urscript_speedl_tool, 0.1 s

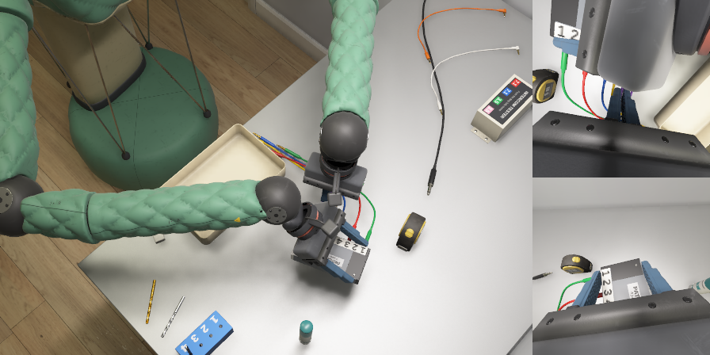R 138 1179 426, 70 64 -31, -41 0 -91, 70. L 96 1187 546, -8 98 -19, -93 0 36, 4. Camera 1289, -2 89 46, 100 3 0

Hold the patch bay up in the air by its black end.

speedl(in_tool([0.000, 0.000, 0.000, 0.00, 0.00, 0.00]), a=5) # right
rq_move(117) # right
speedl(in_tool([0.000, 0.000, 0.000, 0.00, 0.00, 0.00]), a=5) # left
rq_move(254) # left
